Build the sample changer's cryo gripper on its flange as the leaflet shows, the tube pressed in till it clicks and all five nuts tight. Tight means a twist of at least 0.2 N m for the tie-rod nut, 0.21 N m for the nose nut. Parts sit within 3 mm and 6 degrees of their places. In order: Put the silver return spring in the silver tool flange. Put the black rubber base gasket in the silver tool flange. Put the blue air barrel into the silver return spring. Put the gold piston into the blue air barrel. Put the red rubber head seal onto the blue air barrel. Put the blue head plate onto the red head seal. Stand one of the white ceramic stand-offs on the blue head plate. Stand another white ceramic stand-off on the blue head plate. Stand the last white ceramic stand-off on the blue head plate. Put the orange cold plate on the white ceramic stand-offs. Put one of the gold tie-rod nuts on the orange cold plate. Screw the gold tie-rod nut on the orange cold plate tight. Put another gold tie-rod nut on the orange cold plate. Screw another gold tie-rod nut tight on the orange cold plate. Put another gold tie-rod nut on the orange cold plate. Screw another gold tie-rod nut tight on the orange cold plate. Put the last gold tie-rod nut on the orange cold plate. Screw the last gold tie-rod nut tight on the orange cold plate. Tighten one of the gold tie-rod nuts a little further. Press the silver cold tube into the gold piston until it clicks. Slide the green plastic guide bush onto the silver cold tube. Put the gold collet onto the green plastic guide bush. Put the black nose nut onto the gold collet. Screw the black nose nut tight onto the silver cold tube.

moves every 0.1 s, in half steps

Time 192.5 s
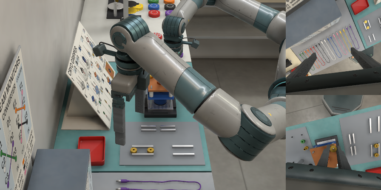C535 R529767642501600500456500410024e571696716 L493696491500600500534500594128e558667453

R502498502502648502500
R502498502500648502500e503476495
R502498500500646502500
R502498500500646500500
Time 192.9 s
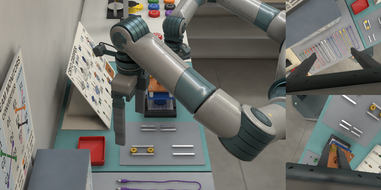C535 R529768642500600500407500462024e571693716 L493696491500600500534500594128e558668453

R502498500500646500500
R502498500500648500500e500474492
R502498502500648500500
R502498502500648500500
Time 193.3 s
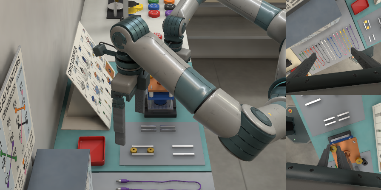C535 R529768642500600500415500552023e572689715 L493696491500600500534500594128e558667453

R502498502502648500500
R502498502502648500500e501470487
R504498501502648500500
R504498501502646500500
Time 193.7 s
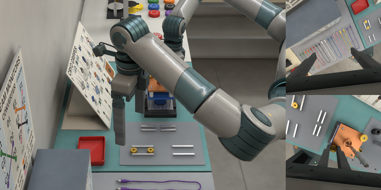C535 R529768642500600500482500598023e572684713 L493696491500600500534500594128e558668453

R504500501502646500500
R504500501502646500500e501468485
R504500501502648500500
R504500501502648500500
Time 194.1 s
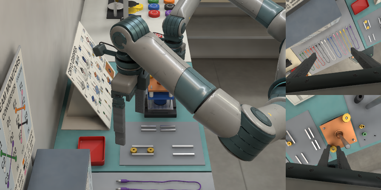C535 R529768642500600500560500580023e573679712 L493696491500600500534500594128e558667453

R504500499502648500500
R504500499502646500500e499464478
R504500499502646500500
R504500499502622500500
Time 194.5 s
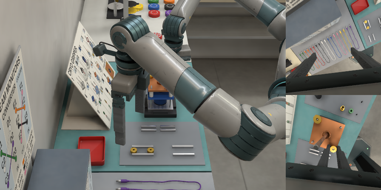C535 R529768642500600500600500509023e574673709 L493696491500600500534500594128e558667453

R504500499502578498500
hold
R502498500500512498500
hold
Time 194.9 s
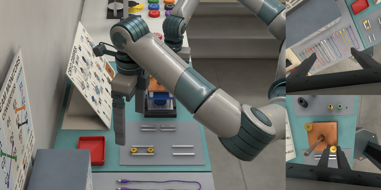C535 R530768642500600500599500485023e574671708 L493696491500600500534500594128e558667453

hold
R502498500500468500510
R502498500500436500509
R502500502500398498500
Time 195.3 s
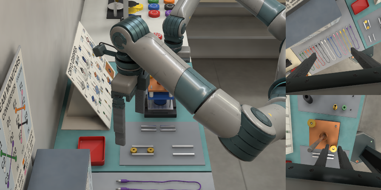C535 R529768642500600501600500505032e574672708 L493696491500600500534500594128e558667453

R502500502500374498500e493534514
R502500502500360500500
R504498501498356500500
R502498502498354500500
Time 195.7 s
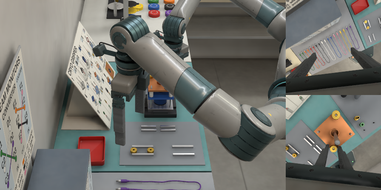C535 R530768642501600501568499574032e573677711 L493696491500600500534500594128e558667453

R502498502498354500500e494534511
R502498502498352500500
R502498502500352500500
R502500502500352500500
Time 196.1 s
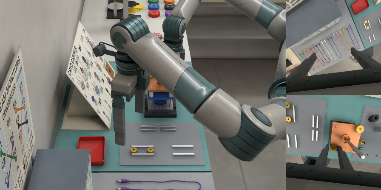C535 R530768642500600500491500600032e572683713 L493696491500600500534500594128e558667453

R502500500500352500500e493530506
R502500500498354500500
R502498502498354500500
R502498502498354500500e498528509
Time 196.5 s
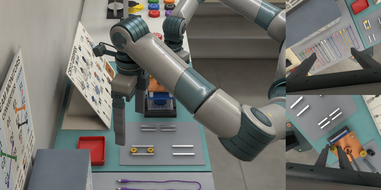C535 R529768642500600500420500560032e572688714 L493696491500600500534500594128e558667453

R502498502500352500500
R502498502500352500500
R502498500500352500500e494524501
R502500502500354500500
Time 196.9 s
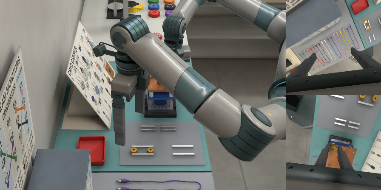C535 R529768642500600500402500481032e571692715 L493696491500600500534500594128e558667453

R502500500498354500500
R504498501500352500500e494526501
R504498501500352500500
R502498502500352500500e493520497
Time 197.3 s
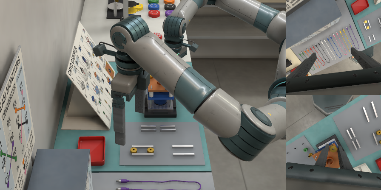C535 R530768642500600500439500420032e571696716 L493696491500600500534500594128e558667453

R502498502500354500500
R502500502500354498500
R502500502500354500500e496518499
R502498502500352500500
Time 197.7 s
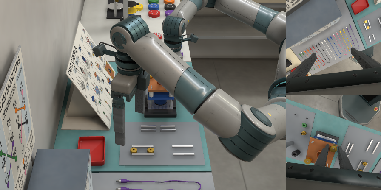C535 R529768642501600500528500404032e570699716 L493696491500600500534500594128e558667453

R502498500500360500500
R504498499500398500500
R502498502500444500500
hold
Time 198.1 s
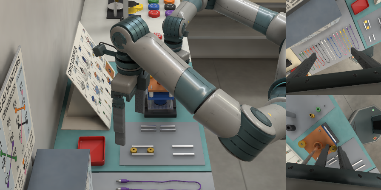C535 R530768642501600500574500432032e570701716 L493696491500600500534500594128e558668453

hold
hold
hold
R502500500500500500480
hold
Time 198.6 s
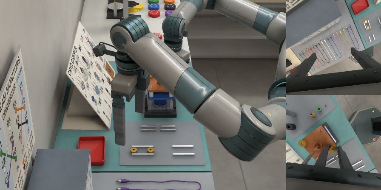C535 R529768642501600500574500433030e570701716 L493696491500600500534500594128e558668453

hold
hold
R502498502500516500500
R502498502500544500500e500492498
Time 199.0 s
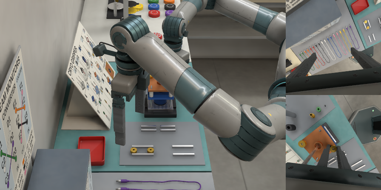C535 R530768642501600500573500432024e570701716 L493696491500600500534500594128e558668453

R502498502500578500500
R502498502500606500500
R502498500500624500500e502486500
R502500500500634502500
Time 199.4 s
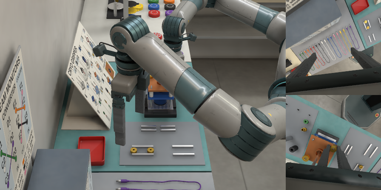C535 R530768642501600500521500402024e570699716 L493696491500600500534500594128e558667453

R502500500502638502500
R502500500502638500500e502480498
R502500502500638500500
R502500502500640500500
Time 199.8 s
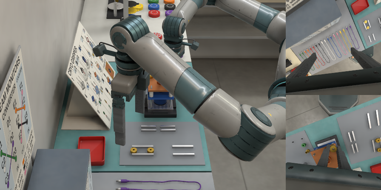C535 R529768642501600500446500416024e571696716 L493696491500600500534500594128e558668453

R502500502500640500500
R502500502502640500500e501478496
R502500500502638500500
R502500500502638500500
